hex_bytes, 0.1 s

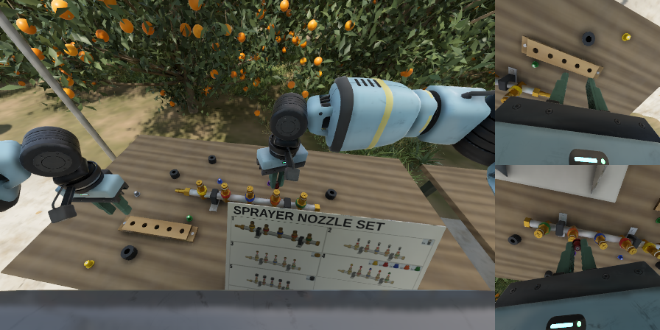R 83 375 291, 1 100 0, -96 1 -27, 14. L -348 404 222, -1 100 0, -100 -1 1, 34. Base. Camera 571, 0 72 69, 100 0 0

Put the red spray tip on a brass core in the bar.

76C8F98167F47E1873FFF800800800800800800B13800800800
